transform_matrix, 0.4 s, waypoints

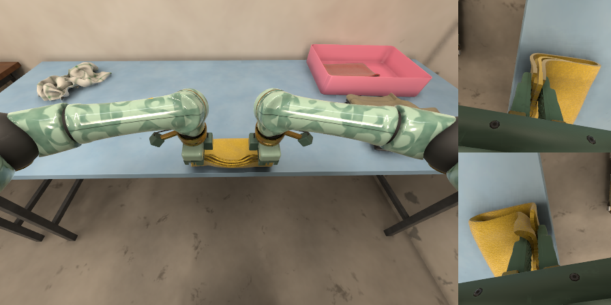R 524 -97 43, 17 -1 -98, -98 -1 -17, 10. L 525 86 43, 17 1 -98, 98 1 17, 11. Base. Head 0 50. Camera 178 0 486, 64 0 -77, 0 -100 0
right matrix: 0.008 -0.985 0.173 0.524 -1.000 -0.010 -0.013 -0.097 0.015 -0.173 -0.985 0.043; gripper: 0.010
left matrix: -0.010 0.985 0.174 0.525 1.000 0.009 0.008 0.086 0.006 0.174 -0.985 0.043; gripper: 0.011
base: 0.000 0.000 0.000
head: -0.002 0.872

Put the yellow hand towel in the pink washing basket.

right matrix: 0.008 -0.914 0.406 0.586 -1.000 -0.017 -0.016 -0.097 0.022 -0.405 -0.914 0.186; gripper: 0.005
left matrix: -0.016 0.914 0.406 0.586 1.000 0.009 0.019 0.087 0.013 0.406 -0.914 0.186; gripper: 0.006
